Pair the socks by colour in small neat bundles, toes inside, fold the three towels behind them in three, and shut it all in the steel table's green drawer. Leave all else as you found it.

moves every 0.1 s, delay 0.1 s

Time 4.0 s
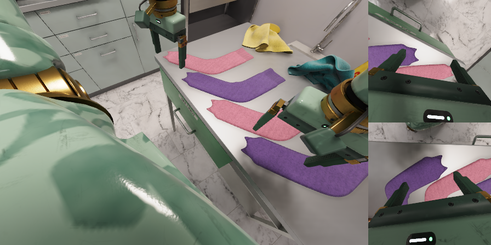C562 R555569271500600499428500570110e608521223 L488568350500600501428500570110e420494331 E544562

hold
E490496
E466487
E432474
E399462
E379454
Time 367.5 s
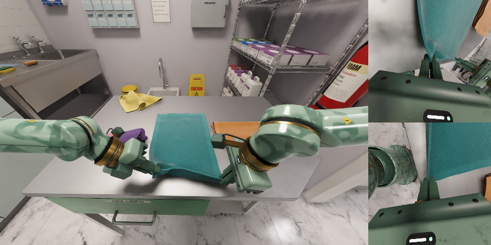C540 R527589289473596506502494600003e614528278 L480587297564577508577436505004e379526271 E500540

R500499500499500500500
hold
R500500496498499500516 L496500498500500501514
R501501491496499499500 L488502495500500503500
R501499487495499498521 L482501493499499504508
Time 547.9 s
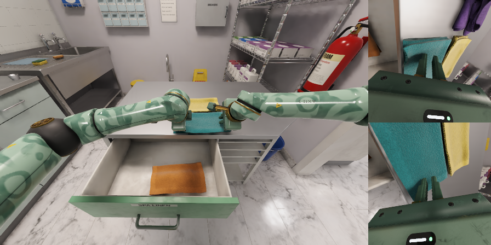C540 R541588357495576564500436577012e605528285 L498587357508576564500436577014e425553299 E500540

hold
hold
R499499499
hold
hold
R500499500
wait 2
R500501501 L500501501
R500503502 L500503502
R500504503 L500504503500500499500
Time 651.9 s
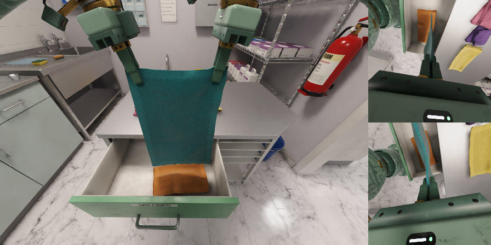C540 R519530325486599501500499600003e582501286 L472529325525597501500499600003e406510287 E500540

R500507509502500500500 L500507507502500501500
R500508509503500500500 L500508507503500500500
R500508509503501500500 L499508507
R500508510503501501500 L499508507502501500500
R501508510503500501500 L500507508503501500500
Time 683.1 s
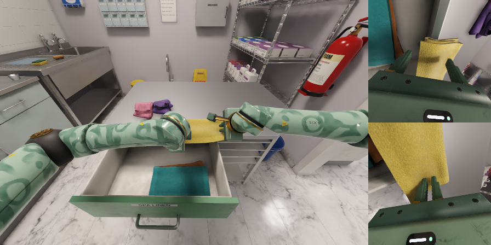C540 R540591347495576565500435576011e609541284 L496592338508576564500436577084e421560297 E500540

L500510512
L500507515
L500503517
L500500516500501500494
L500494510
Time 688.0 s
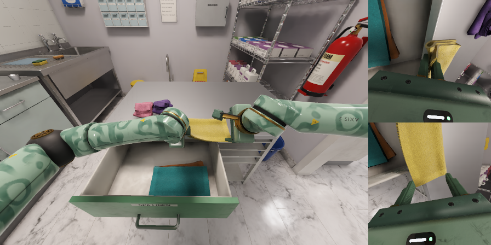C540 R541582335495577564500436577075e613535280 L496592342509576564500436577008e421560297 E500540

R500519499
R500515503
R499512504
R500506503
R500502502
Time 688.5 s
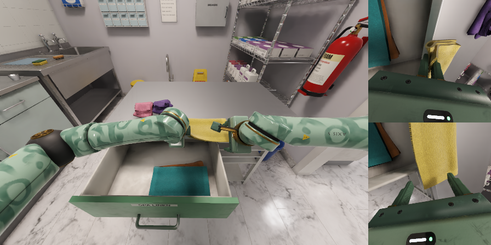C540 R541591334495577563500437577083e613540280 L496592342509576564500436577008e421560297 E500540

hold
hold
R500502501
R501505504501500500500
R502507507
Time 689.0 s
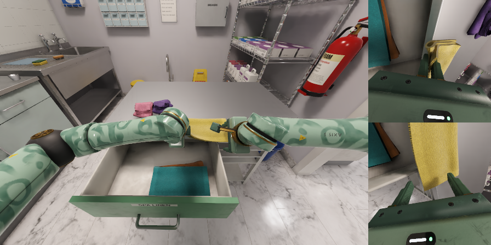C540 R541592335495577564500436577083e613540280 L496592342509576564500436577008e421560297 E500540

R501508509
R500507511
R500506512
R500503514
R500501514
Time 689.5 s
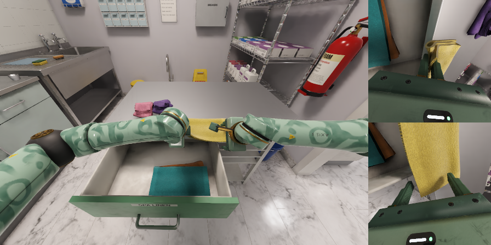C540 R541596340495577564500436577083e612543281 L496592342509576564500436577008e421560297 E500540

R500499513
R500498510501500500493
R500493505
R500489499500500500492
R500487496
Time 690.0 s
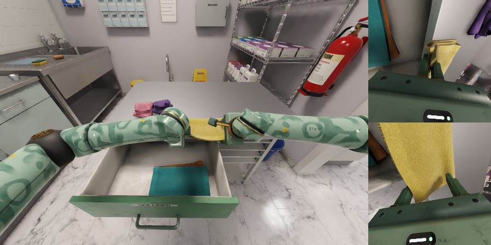C540 R541594345495576565500435576070e611543282 L496592342509576564500436577008e421560297 E500540

R500489495500500500492
R500492495
R500495495500500500492
hold
R500499498500500500493
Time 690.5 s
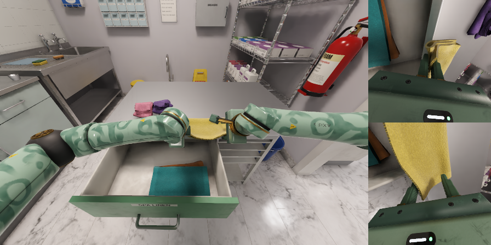C540 R541590343495576564500436576055e612540282 L496592342509576564500436577008e421560297 E500540

hold
hold
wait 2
R500501498500500500492
R500502496
R500503496500500500492
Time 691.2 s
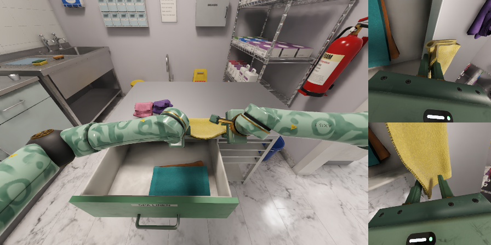C540 R541590343495576564500436576040e612540282 L496592342509576564500436577008e421560297 E500540

R500503496
R500503496500500500492
R500503495
R499503495500500500492
R499503496
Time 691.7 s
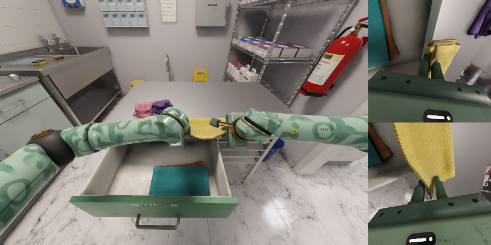C540 R542592341495576564500436576024e612541281 L496592342509576564500436577008e421560297 E500540

R500502498500500500497
hold
R500500499
R500500499500500500494
hold
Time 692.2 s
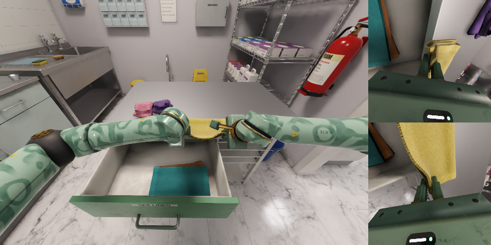C540 R541593340495576564500435576014e612542281 L496592342509576564500436577008e421560297 E500540

R500500500500500500497
hold
R500500500500500500497
R500500499500500500497
R500501499499500500497
hold
R500500500500500500497
R500500500
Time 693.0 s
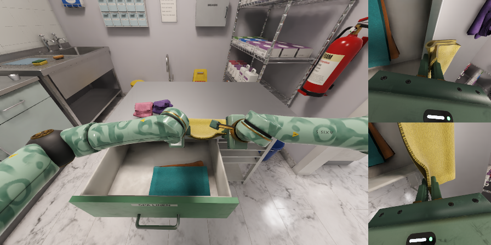C540 R541593340495576564500436577008e612542281 L496592342509576564500436577008e421560297 E500540

hold
R500500500
R500495500 L500496499
R500489501 L500489498
R500482501499500499497 L500482498500500500497
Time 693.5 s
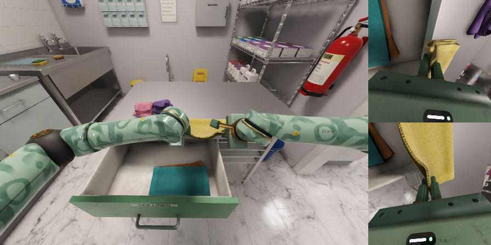C540 R541591340495576564500435576008e612541281 L496591342509577564500436577008e421560297 E500540

R500478501 L500478497
R499476500497500500500 L500476496498500500500
R499476498495500501500 L500475496495500500500
R499477497495500501500e499483499 L499476495494500499500
R498477496495499501500 L499477494494500499500
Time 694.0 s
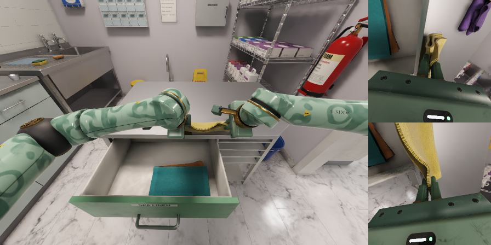C540 R541580340495580560500440580008e612535281 L496580341509579560500440580007e421553299 E500540

R497479495494499500500 L498477493495501499500
R497479494494499500500 L497478492494501499497
R495479492493499501500 L495478490493501499500
R493478490492500502500 L492478489492501498500
R489480487492500502500 L489479488492501498500
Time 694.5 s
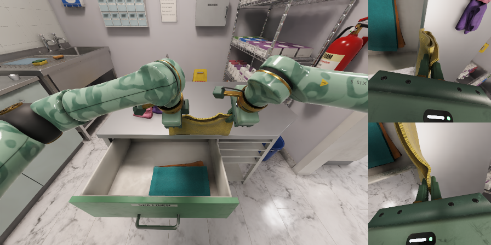C540 R539569337493586551500449586008e611528281 L495568336512585551501449586007e420543299 E500540

R486482487492499501500 L487482488492501498500
R485489487493499501500 L485489488492501498500
R483495489493499501500 L483496489493501498500
R480502490494500501500 L480502490495500499500
R477507490496500500500 L477507490496500500500
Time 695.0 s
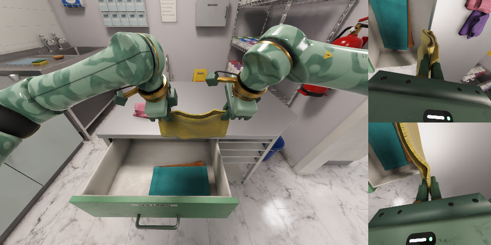C540 R532563331490591539500461592008e605522284 L487563331516591539500460592007e412537297 E500540

R476511491497500500500 L476511491496500500500
R478514492496500500500 L478513492496500500500e481513491
R485515495 L485514494497500500500
R491515496497500500500 L491515496497500500500
R495516497 L495516497
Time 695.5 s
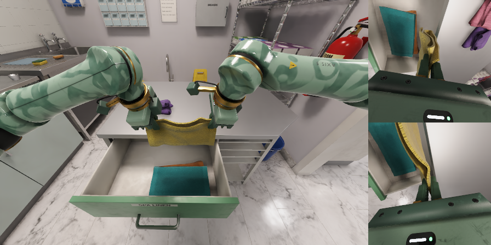C540 R522570327491593534500466594008e597524289 L477569327516592534500465594007e402542292 E500540

R496517498 L496518498498500501500
R497520498499500501500 L496520498
R497522497 L497521498498500500500
R498524498498500500500 L498523498
R498524498 L498525498
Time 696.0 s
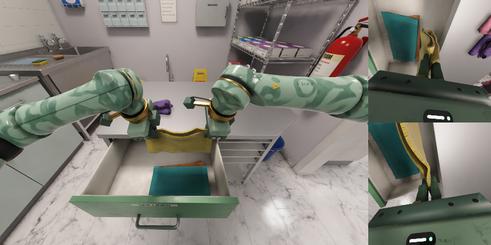C540 R520580326490594532501468595008e596529291 L475579326516594532500468595007e400548291 E500540

R499524499 L499525498499500500500
R500523499499500500500 L499523498
R500519499 L500519499499500500500
R500514499 L500514499
R500507499 L500507499
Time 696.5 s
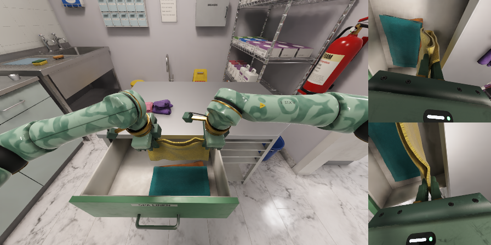C540 R519592326490595531500469595008e595536293 L474591326515594531501469595007e399557289 E500540

R500503499
R500500499
hold
hold
hold
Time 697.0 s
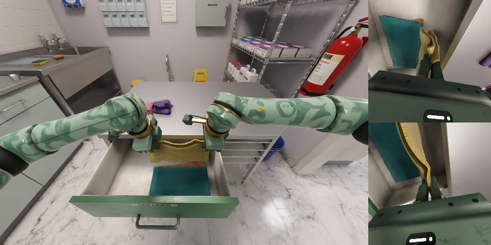C540 R519594326490595531500469595008e595537293 L474593326515594531501469595007e399558288 E500540

hold
hold
L500500499
hold
hold
hold
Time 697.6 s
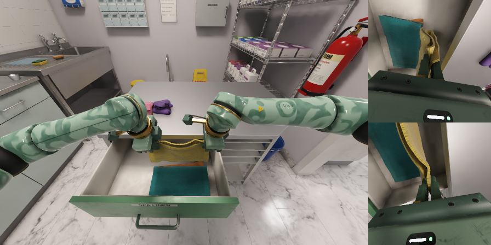C540 R519594326490595531500469595008e595537293 L474593326515594531501469595007e399558288 E500540

hold
hold
hold
hold
R500502502501500500500 L500502503
R501504505502499500500 L499504506502500500500
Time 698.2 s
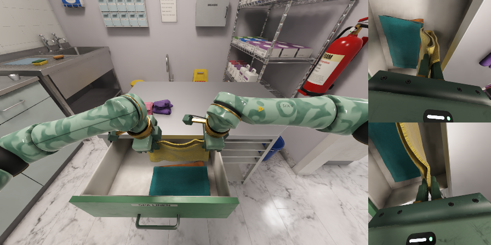C540 R519594326490595531500469595008e595537293 L474593326515594531501469595007e399558288 E500540

R501507508503499500500 L499507507504500500500e500512497
R502509508504500500500 L498509507505500500500
R501510507505500500500 L499510507504500500500
R501510505505500501500 L499510505504500500500
R500511502504500501500 L500511502504500500500
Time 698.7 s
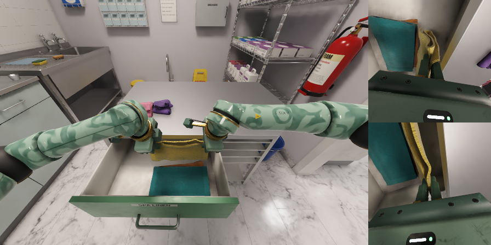C540 R520598330490592537500463593008e596540292 L474597330515592537500463593007e399563287 E500540

R500511500503500500500 L500512500503500500500
R500512499 L500512499502500500500
R500512498502500500500 L499512498502500499500
R500511496 L499511496
R500509494 L500509494
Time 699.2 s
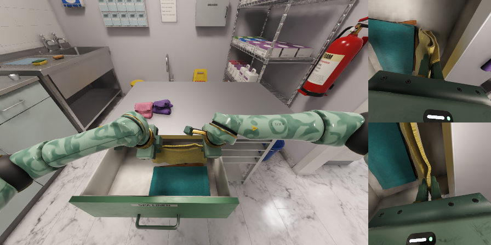C540 R520605330489590541500458591008e596544292 L473604330516590541500459591007e398568284 E500540

R500508492 L500508492
R501507489499500500500 L500507489
R500507488 L500507488499500501500
R500507487498500500500 L500507487498500501500
R500508488497500500500 L500507488497500500500
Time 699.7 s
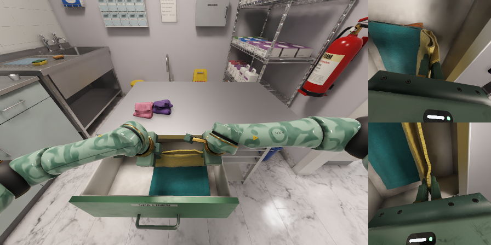C540 R520609325489591540500459591008e596547292 L473608325516590540500460591007e397571282 E500540

R500508488495500500500 L500508488495500500500
R500508489495500499500 L500509488494500500500
R500509489494500500500 L500509489494500500500
R500509489494500500500 L500508490495500500500
R500507491495500500500 L500507491495500500500
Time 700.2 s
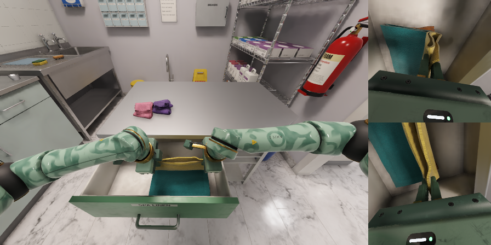C540 R520614319489594532500468595008e596549292 L473613320516593532500468595007e396572281 E500540

R500506493496500500500 L500506492496500500500
R500504495497500500500 L500505494497500500500
R501502497 L500502497498500500500
L500500499
R500500499
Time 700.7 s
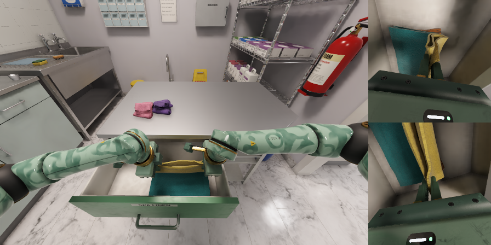C540 R520616317490596528500472596008e596551291 L473615317516595527500473596007e396573281 E500540

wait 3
R500501497498500500500 L500501497498500500500
R500503494496500500500 L500503494497500500500
R500506491495500500500 L500505491495500500500
R500507490494500500500 L500507490494499500500
R500507489494500500500 L500508490494499500500
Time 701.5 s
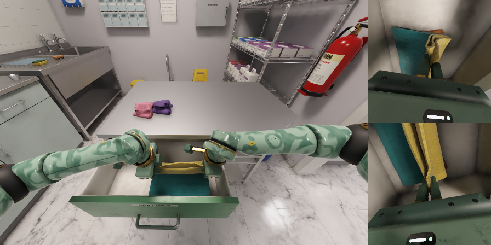C540 R520618315490597524500476597008e596552291 L474617315516596523500476597007e396573281 E500540

R500507490494500500500 L500508489494500500500
R500508490493500500500 L500507489493500500500
R500508490492500500500 L500507489493500500500
R500508489491499500500 L500508490491500500500
R500508489491499500500 L500508490490500500500
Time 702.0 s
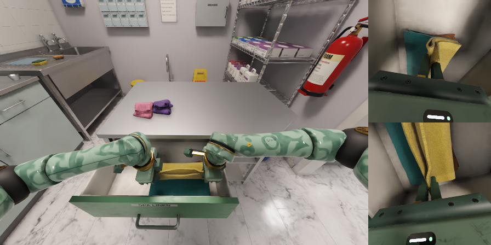C540 R520622310489599512500488599008e596554291 L473621310515598513500487599007e397574280 E500540

R500508490490500500500 L501507490490500500500
R500507491491500500500 L500506491491500500500
R500505493493500500500 L500505492493500500500
R501503494495500500500 L500504494495500500500
L500502496
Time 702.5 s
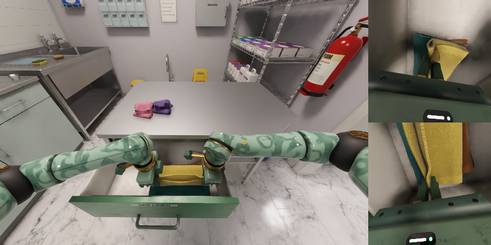C540 R520626305489599497500503600008e595557291 L474625305515599497500503600007e398575281 E500540

L500501498498500500500
R500500499499500500500
hold
hold
R500499500500500500522 L500499500500500500523
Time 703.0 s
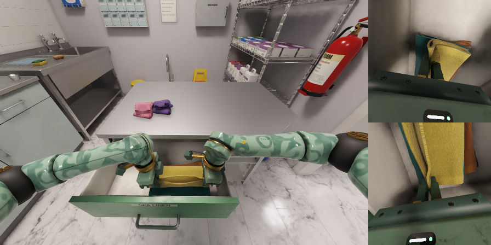C540 R520626304489599494500506600008e595557291 L474626304515599494500506600007e398575281 E500540

hold
hold
hold
R500500499500500500536 L500499499500500500536
hold
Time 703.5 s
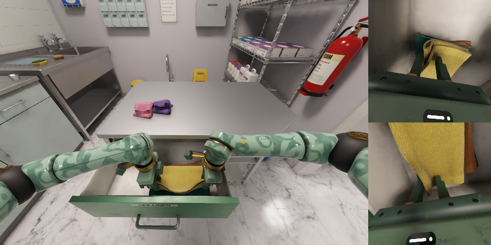C540 R520626305489599494500506600030e595557291 L474626305516599494500506600030e398575281 E500540

hold
L500500500
hold
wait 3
R500493500 L499493499
R500486499 L499487499501500500500
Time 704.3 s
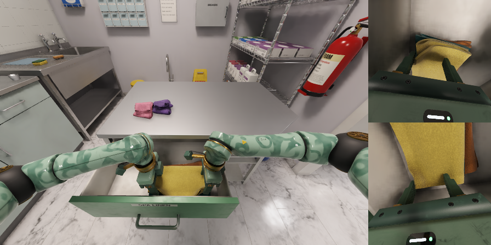C540 R520626304489599494500506600066e595557291 L474626305516599494500506600066e398575281 E500540

R499480499501501500500 L499480499
R500477500501501499500 L500477499501501499500
R500475501501500499500 L500475501501501500500
R500475502502500500500 L500475502502500500500
R500476504 L500475504502500500500e500488505
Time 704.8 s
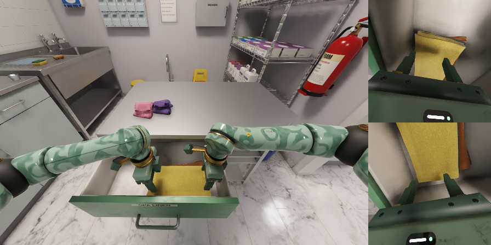C540 R520617305490599496500505600066e596552292 L473616305516599496500504600066e397569283 E500540

R500476505502500500500 L500476506502500500500
R499477506502500500500 L500477507502500500500
R500480506502500500500 L500480506
R500484506 L500484505501500500500
R500488504501500500500 L500488504501500500500
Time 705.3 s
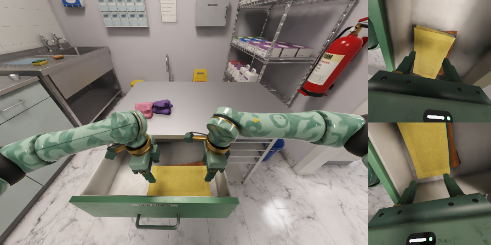C540 R520605308490599499501501600066e596545292 L473604308516599499500501600066e397562286 E500540

R500493502 L500493503
R500497500
R500499500
hold
R500497499 L500497499500500500506
R502488499 L497486502501500502500
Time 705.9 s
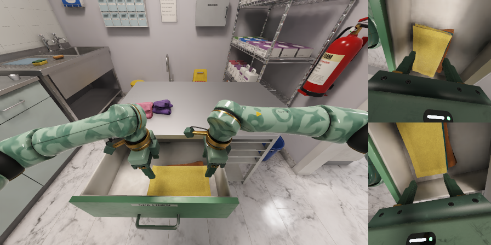C540 R520602309490599500501500600066e596543292 L473601309516599500500500600066e397560287 E500540

R504476498 L494473506501500504510
R505467497 L491462511501500506500
R507465496 L489458515501500507507
R507472496 L488462520501500507500
R507480496 L489469524501500507505
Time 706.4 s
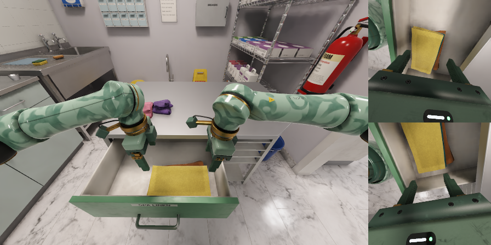C540 R522590308490599500501500600066e598536291 L470587313508600502500498600089e398547290 E500540

R508487496 L489475529501500506500
R508489495 L489478534502500506505
R508490495 L489480539502500506500e516488508
R508491495 L489481544502500506505e520491509
R508493495 L489484549502499505500e525493511
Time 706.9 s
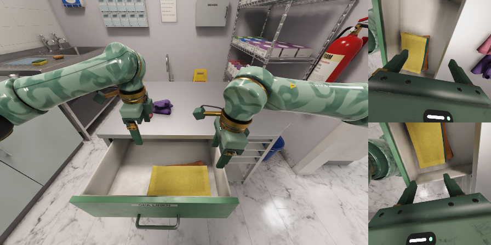C540 R526582306490599500501500600066e602532288 L464573329497600504501496600099e404535293 E500540

R508494495 L490486552502499505504
R508495495 L490490553503500505500
R508497495 L491493550503500505500
R506498495 L493497542502500504500
R505499496 L495499533502500503500
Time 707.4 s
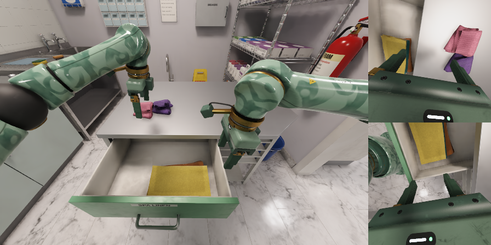C540 R530579303490599500501500600066e606530285 L459567356489599506500494600108e421532299 E500540

L497500519
hold
hold
hold
hold
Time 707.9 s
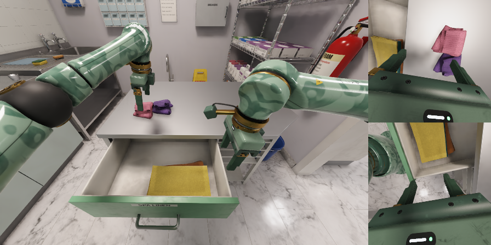C540 R531579303490599500501500600066e607530284 L457566365486599507500493600108e430532301 E500540

B502499500
B504498500
L500500500 B507497500
B510496500
B513494500
